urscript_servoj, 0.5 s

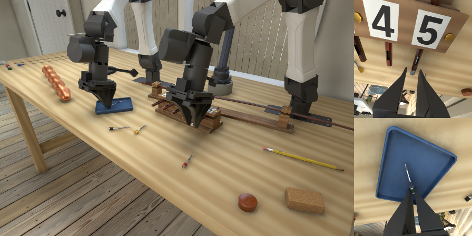R joints 6 8 119 39 93 15, 361 -264 819, 24 -2 -97, 15 99 1, 7. L joints 38 18 99 46 99 28, 364 69 851, 32 -5 -95, 15 99 0, 24. Camera 830 306 1152, -74 -46 -48, -53 85 0
servoj([0.1092, 0.1341, 2.0852, 0.6834, 1.6213, 0.2584]) # right
rq_move(230) # right
servoj([0.6680, 0.3217, 1.7227, 0.8091, 1.7341, 0.4951]) # left
rq_move(173) # left

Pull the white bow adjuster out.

servoj([0.1096, 0.1364, 2.0871, 0.6800, 1.6214, 0.2601]) # right
rq_move(255) # right
servoj([0.6685, 0.3218, 1.7269, 0.8040, 1.7321, 0.4946]) # left
rq_move(255) # left
